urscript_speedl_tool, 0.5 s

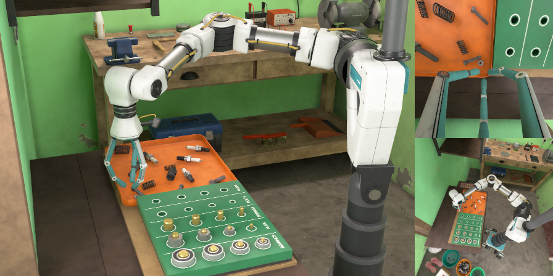R -217 749 1350, 0 100 0, -19 0 -98, 22, tips 0 -19 199, 15 9 198, -14 8 198. Base. Camera 825, 0 41 91, 100 1 0

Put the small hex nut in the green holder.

speedl(in_tool([0.014, -0.021, 0.036, 0.01, 0.00, -0.64]), a=5)
rq_move(217)
set_thumb([0.000, 0.004, 0.001])
set_index([-0.004, -0.001, 0.000])
set_middle([0.000, 0.000, 0.000])
set_base([0.000, 0.000, 0.000])
